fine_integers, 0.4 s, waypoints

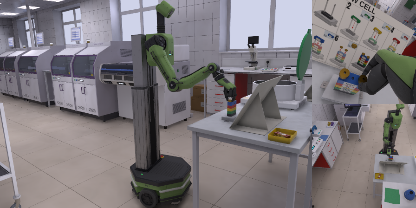R 627 -239 131, 5 10 -99, 91 -41 0, 8, tips 13 30 124, 15 62 125, 6 44 66, -10 41 58. Base. Camera 924 -1802 456, -45 87 -22, 89 46 -4
62718,-23893,13091,-25837,-16702,-1508,817,1310,2979,12397,1530,6218,12500,649,4375,6555,-1033,4147,5808,0,0,0

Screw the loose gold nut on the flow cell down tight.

62540,-23985,13091,-26654,-13558,-3853,0,1896,5174,11594,1866,4231,11707,652,4478,6258,-1034,4291,5576,8,0,-4
